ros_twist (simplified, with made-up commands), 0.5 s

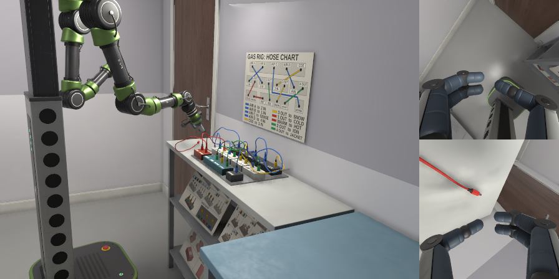R 666 -7 940, 53 52 -67, -20 84 50, 16, tips 0 -18 130, 12 16 130, -12 16 131. L 359 342 1057, 11 33 -94, 48 -84 -24, 16, tips 0 17 130, 12 -16 131, -12 -16 130. Base. Camera -287 -1556 1334, 54 81 -24, 84 -55 3

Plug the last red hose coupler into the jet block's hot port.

right_twist: {linear: {x: 0.021, y: 0.024, z: -0.090}, angular: {x: -0.33, y: -0.03, z: 0.38}}
right_gripper: {position: 0.017}
right_thumb: {thumb_x: 0.000, thumb_y: 0.000, thumb_z: 0.000}
right_index: {index_x: 0.000, index_y: 0.000, index_z: 0.000}
right_middle: {middle_x: 0.000, middle_y: 0.000, middle_z: 0.000}
left_twist: {linear: {x: 0.000, y: 0.001, z: 0.000}, angular: {x: 0.00, y: 0.00, z: 0.00}}
left_gripper: {position: 0.016}
left_thumb: {thumb_x: 0.000, thumb_y: 0.000, thumb_z: 0.000}
left_index: {index_x: 0.000, index_y: 0.000, index_z: 0.000}
left_middle: {middle_x: 0.000, middle_y: 0.000, middle_z: 0.000}
cmd_vel: {linear: {x: 0.000, y: 0.000}, angular: {z: 0.000}}
